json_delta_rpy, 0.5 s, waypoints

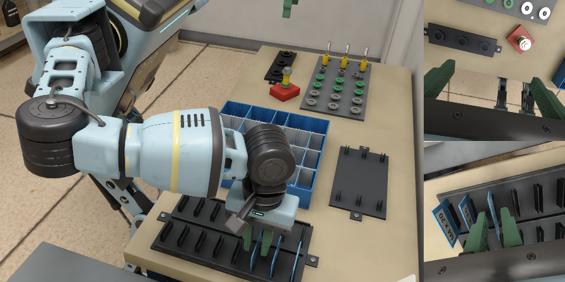R 522 -444 51, -1 0 -100, -100 1 1, 20. L 419 260 245, -1 0 -100, 0 -100 0, 110. Base. Camera 605 -908 631, -27 75 -60, 94 34 0

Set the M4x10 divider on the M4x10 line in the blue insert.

{"right": {"position": {"x": -0.2, "y": -0.7, "z": -1.6}, "grip": 0.00}, "left": {"position": {"x": 0.0, "y": 0.1, "z": 0.0}}, "base": {"forward": 0.1, "left": 0.1, "turn_left": 0.0}}
